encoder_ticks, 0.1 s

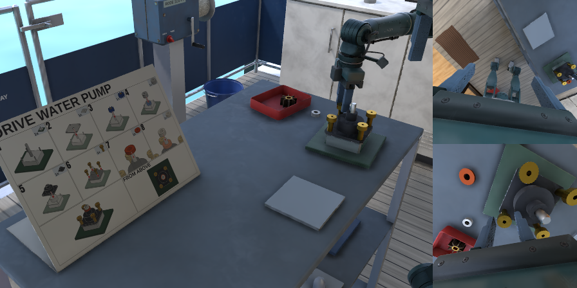R joints 57 77 -57 109 -96 93 -149, 400 -391 962, 1 1 -100, 2 100 1, 37. L joints 119 18 -83 69 -68 115 -123, 472 89 1267, 0 0 -100, 0 -100 0, 110. Torso joints 418. Base. Camera 860 672 1510, -8 -85 -53, -100 9 1
2700,2920,1399,3291,953,3103,355,37,3407,2253,1109,2828,1273,3352,651,110,418,0,0,2048

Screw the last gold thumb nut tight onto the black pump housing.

2698,2923,1400,3295,952,3097,290,16,3407,2253,1109,2828,1273,3352,651,110,418,0,0,2048
